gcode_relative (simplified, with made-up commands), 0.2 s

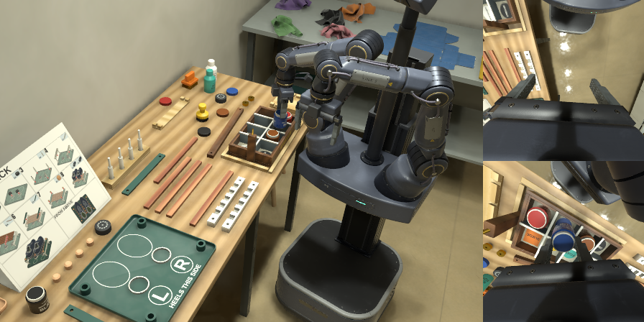R 76 -356 126, 0 -1 -100, 69 72 -1, 43. L 371 -72 321, 0 0 -100, 0 100 0, 110. Base. Camera 1496 424 1175, -65 -43 -63, -59 81 5

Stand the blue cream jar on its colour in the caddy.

T1 G91 G1 X0.8 Y-0.5 Z-17.3 A0.0 B0.0 C0.0 S33.8
